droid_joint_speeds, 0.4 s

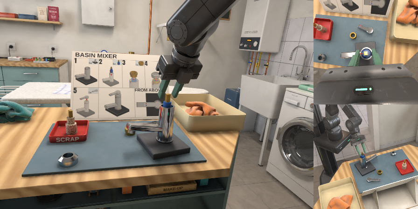R joints 13 23 107 -21 23 -146, 517 -201 182, 44 -25 -86, -49 -87 0, 36. Torso joints 469. Camera 199 318 330, 54 -79 -29, -81 -58 6

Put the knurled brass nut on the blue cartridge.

[-0.07, 0.22, -0.57, 0.31, 0.56, -0.25, 0.56, 0.000]
